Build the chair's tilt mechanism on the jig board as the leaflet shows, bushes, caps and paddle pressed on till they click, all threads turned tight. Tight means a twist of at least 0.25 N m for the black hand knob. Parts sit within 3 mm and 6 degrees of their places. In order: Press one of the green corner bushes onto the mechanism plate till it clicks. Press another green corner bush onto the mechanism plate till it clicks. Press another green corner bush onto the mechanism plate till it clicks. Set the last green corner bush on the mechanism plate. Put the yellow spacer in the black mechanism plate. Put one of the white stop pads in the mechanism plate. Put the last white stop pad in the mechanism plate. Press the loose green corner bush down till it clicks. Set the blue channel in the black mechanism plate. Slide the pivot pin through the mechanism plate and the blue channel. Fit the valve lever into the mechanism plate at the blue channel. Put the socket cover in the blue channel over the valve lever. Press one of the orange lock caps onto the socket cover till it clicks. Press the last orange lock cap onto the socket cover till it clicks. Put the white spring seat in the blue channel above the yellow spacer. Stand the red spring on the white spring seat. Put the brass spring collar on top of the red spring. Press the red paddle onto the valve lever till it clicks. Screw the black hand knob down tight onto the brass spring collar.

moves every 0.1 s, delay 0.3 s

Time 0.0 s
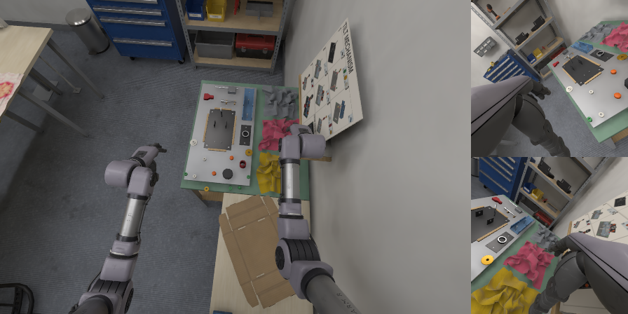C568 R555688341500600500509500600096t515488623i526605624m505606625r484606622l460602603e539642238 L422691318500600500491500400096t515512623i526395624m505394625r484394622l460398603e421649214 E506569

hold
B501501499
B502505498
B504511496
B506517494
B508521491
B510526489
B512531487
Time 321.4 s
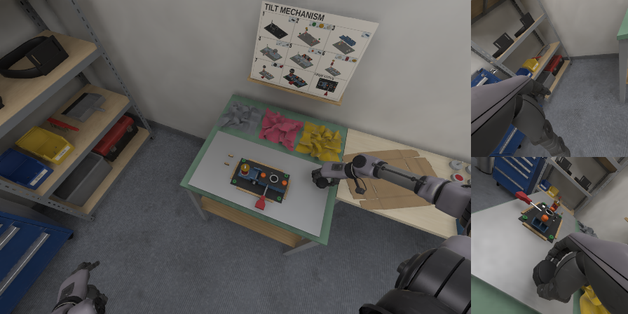C560 R596706340500600500408500539044t515517624i523576625m505576625r489540561l473538555e634604275 L388694245500600500558500419096t515512623i526395624m505394625r484394622l460398603e456651165 E464560

R445491511500476501500r500501498l500501498
R444491511500476501500
R445492511500476500500
R445492511500476500500t503526494r500501499l500501499
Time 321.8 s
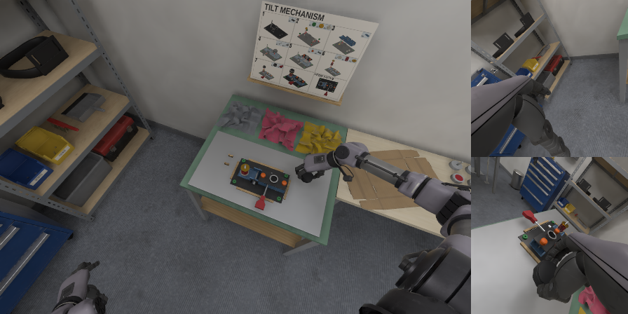C560 R575699343500600500400500509044t515517624i523576626m505576625r488541558l473539553e629611278 L388694245500600500558500419096t515512623i526395624m505394625r484394622l460398603e456651165 E464560

R446492510500477500500
R445491510500476499500
R444491510500476499500
R444492511500476500500
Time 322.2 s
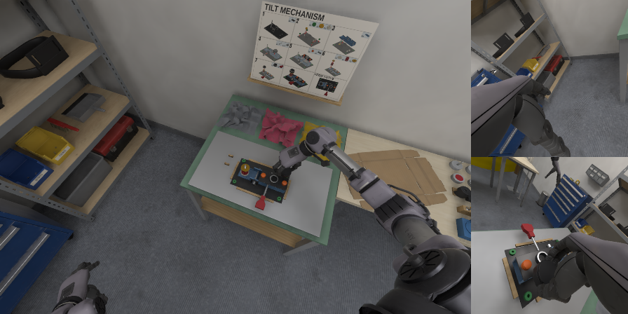C560 R551696348499600500404499473044t515517624i523576626m505576625r488542556l472540551e606630283 L388694245500600500558500419096t515512623i526395624m505394625r484394622l460398603e456651165 E464560

R446492511499476500500
R450492510500478499500
R458495508500482499500
R469500505500487500500
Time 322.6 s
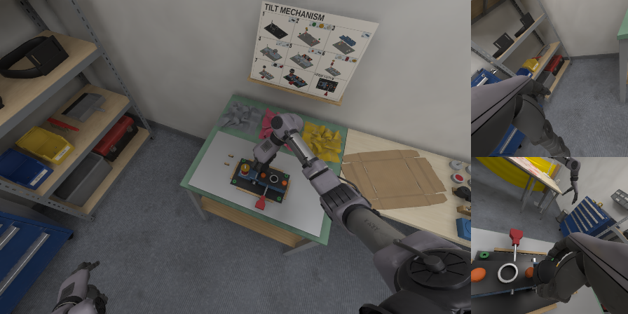C560 R527693352499600500419499441044t515517624i523576626m505576625r488542556l472540551e573637293 L388694245500600500558500419096t515512623i526395624m505394625r484394622l460398603e456651165 E464560

R485502502500493500500
hold
R501500500
hold
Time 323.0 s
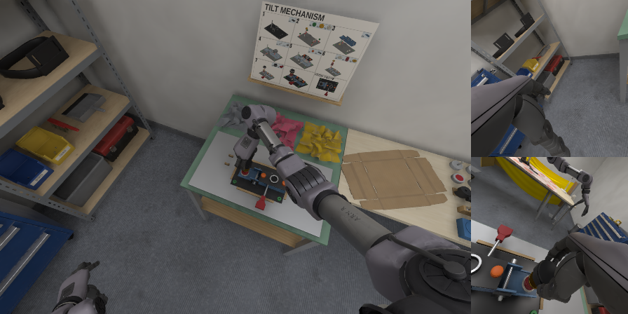C560 R511691355499600499436499423044t515517624i523576626m505576625r488542556l472540551e548628302 L388694245500600500558500419096t515512623i526395624m505394625r484394622l460398603e456652165 E464560

hold
hold
hold
R500502500
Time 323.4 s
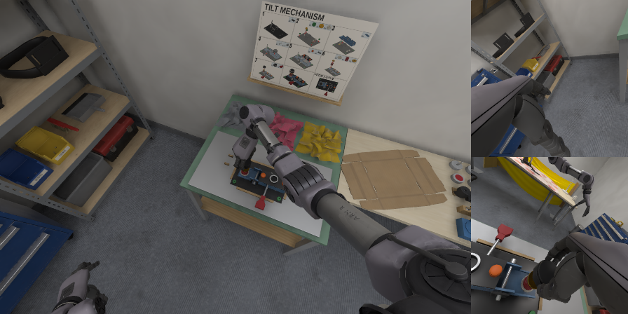C560 R511691355500600500436500423044t515517624i523576626m505575625r488542556l472540551e546627302 L388694245500600500558500419096t515512623i526395624m505394625r484394622l460398603e456651165 E464560

R500504500499500500500
R500503500
R500502500
R500504500
R500505500
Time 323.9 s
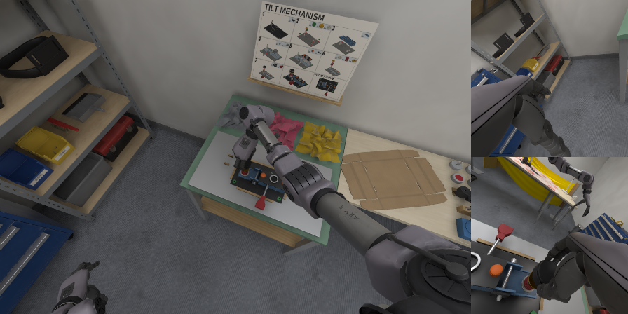C560 R511693355500600499436499423044t515517624i523576626m505575625r488542556l472540551e546627303 L388694245500600500558500419096t515512623i526395624m505394625r484394622l460398603e456651165 E464560

hold
hold
hold
R500506500
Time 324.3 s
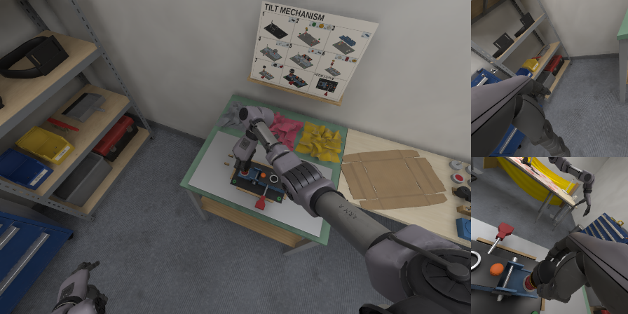C560 R511694355500600499436499423044t515517624i523576626m505575625r488542556l472540551e545626303 L388694245500600500558500419096t515512623i526395624m505394625r484394622l460398603e456651165 E464560

R500510500
R500508500
hold
hold
R499501501501518500500t502524495i499488498m500487497r500501500
